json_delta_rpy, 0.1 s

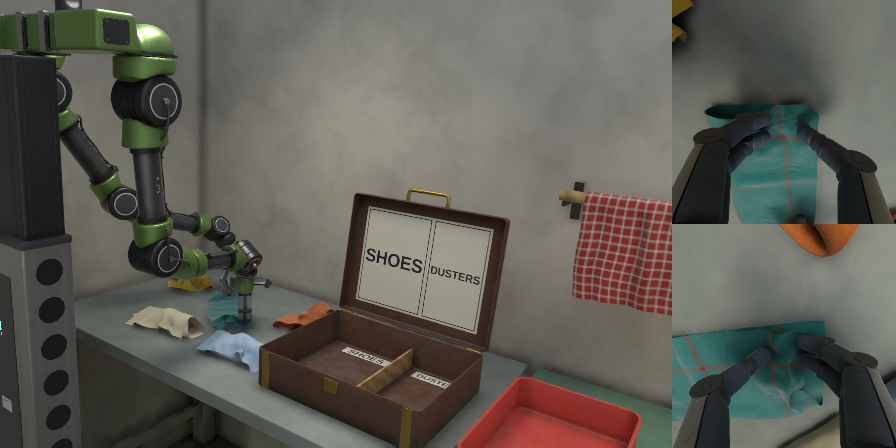R 485 -155 802, 0 0 -100, -69 -72 0, 31, tips 0 -24 145, 12 24 146, -12 24 146. L 623 17 811, 0 0 -100, 61 -79 0, 28, tips 0 23 145, 12 -22 146, -12 -22 146. Base. Camera -783 -1378 1532, 80 56 -23, 58 -81 5

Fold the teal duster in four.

{"right": {"position": {"x": 0.4, "y": -0.2, "z": 6.3}, "grip": 0.31}, "left": {"position": {"x": -7.0, "y": 3.5, "z": 9.4}, "rotation": {"roll": 0.4, "pitch": -0.8, "yaw": -2.9}, "grip": 0.31}}
